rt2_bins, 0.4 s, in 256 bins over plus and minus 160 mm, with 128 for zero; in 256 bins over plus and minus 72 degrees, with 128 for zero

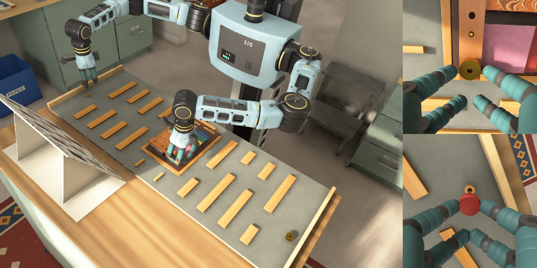R 485 -451 81, 0 0 -100, -43 -90 0, 18, tips 18 -17 131, 19 17 131, -19 6 127, -19 -6 127. L 525 80 68, 0 0 -100, -100 -3 0, 27, tips 19 22 131, 19 -21 131, -19 -11 127, -19 11 128. Base. Camera 1045 509 862, -57 -40 -71, -62 78 6

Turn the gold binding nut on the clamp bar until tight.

0 128 128 128 128 128 128 247 128 128 128 128 128 128 128 128 128 128 128 128 118 120 128 128 128 213 192 128 128 128 128 128 128 128 123 130 128 133 129 128 128 128
